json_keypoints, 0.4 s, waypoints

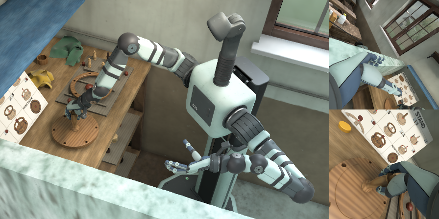R 536 -385 103, 0 0 -100, 57 -82 0, 22, tips 6 22 103, 21 55 104, 5 58 104, -9 37 46. L 420 217 445, 34 -93 11, -92 -31 25, 81, tips 13 10 103, 18 -89 104, 3 -89 105, -11 -90 102. Base. Camera 1026 869 1553, -44 -54 -72, -83 55 9
{"right": {"points": [535.7, -385.3, 223.5, 524.0, -368.3, 103.4, 547.8, -402.5, 103.5], "thumb": [6.0, 21.8, 103.4], "index": [21.0, 54.6, 104.5], "middle": [5.4, 57.7, 104.3], "ring": [-8.8, 36.9, 46.4]}, "left": {"points": [379.4, 329.4, 432.8, 374.2, 201.9, 458.0, 466.6, 232.8, 432.8], "thumb": [12.6, 10.3, 103.3], "index": [17.7, -89.0, 104.3], "middle": [3.4, -89.5, 105.3], "ring": [-10.6, -90.1, 102.1]}, "base": [0.0, 0.0, 0.000]}

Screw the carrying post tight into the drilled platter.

{"right": {"points": [535.3, -385.3, 219.8, 521.7, -366.0, 99.8, 548.0, -404.8, 99.8], "thumb": [6.0, 18.9, 103.5], "index": [20.9, 58.0, 104.6], "middle": [5.2, 61.6, 104.4], "ring": [-8.7, 36.6, 46.5]}, "left": {"points": [380.3, 328.8, 432.8, 375.1, 201.2, 457.9, 467.5, 232.2, 432.8]}, "base": [-0.2, -0.1, 0.000]}
